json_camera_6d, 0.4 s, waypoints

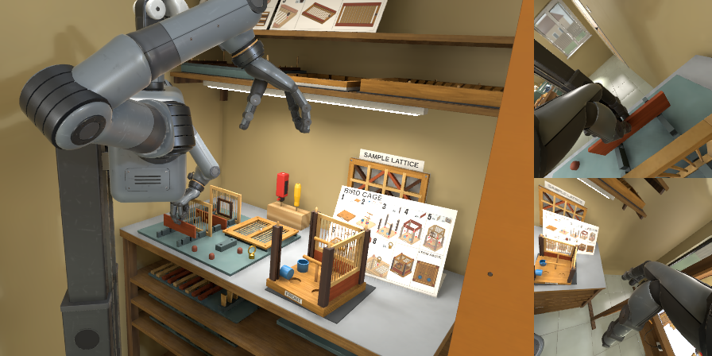R 13 -110 881, -6 96 29, 98 -1 22, 96, tips 17 -13 122, 29 106 123, 6 107 125, -18 107 121. L -349 167 1707, -11 96 24, 66 -11 74, 1, tips 17 -38 123, 24 -56 124, 6 -55 124, -13 -35 62. Camera 1588, 6 -96 -29
{"right": {"position": [0.013, -0.110, 0.881], "rotation": [-0.212, -0.293, 0.932, 0.976, -0.009, 0.219], "gripper": 0.096, "thumb": [0.017, -0.013, 0.122], "index": [0.029, 0.106, 0.123], "middle": [0.006, 0.107, 0.125], "ring": [-0.018, 0.107, 0.121]}, "left": {"position": [-0.349, 0.167, 1.707], "rotation": [-0.741, -0.239, 0.628, 0.663, -0.112, 0.740], "gripper": 0.001, "thumb": [0.017, -0.038, 0.123], "index": [0.024, -0.056, 0.124], "middle": [0.006, -0.055, 0.124], "ring": [-0.013, -0.035, 0.062]}}

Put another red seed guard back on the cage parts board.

{"right": {"position": [0.013, -0.110, 0.881], "rotation": [-0.213, -0.292, 0.932, 0.975, -0.009, 0.220], "gripper": 0.096, "thumb": [0.017, -0.013, 0.122], "index": [0.029, 0.106, 0.124], "middle": [0.006, 0.107, 0.125], "ring": [-0.018, 0.107, 0.121]}, "left": {"position": [-0.349, 0.174, 1.710], "rotation": [-0.741, -0.239, 0.628, 0.663, -0.112, 0.740], "gripper": 0.000, "thumb": [0.022, -0.068, 0.109], "index": [0.023, -0.040, 0.118], "middle": [0.006, -0.040, 0.116], "ring": [-0.013, -0.035, 0.063]}}
